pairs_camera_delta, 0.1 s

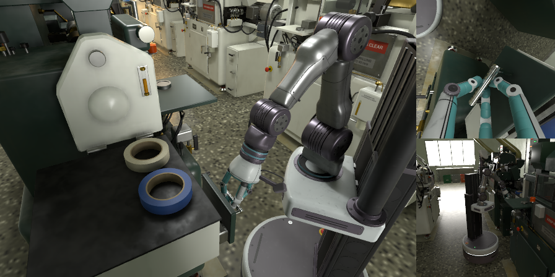R 55 155 605, -33 88 34, -82 -9 -57, 8, tips 0 -14 123, 8 5 123, -7 4 123. Camera 1287, -2 -82 -57

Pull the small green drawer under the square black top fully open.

position x=+0 y=+0 z=+0 rotation rx=+0.2 ry=+0.0 rz=+0.1 grip=-6 thumb thumb_x=+0 thumb_y=+0 thumb_z=+0 index index_x=-4 index_y=-3 index_z=+0 middle middle_x=+4 middle_y=-3 middle_z=+0
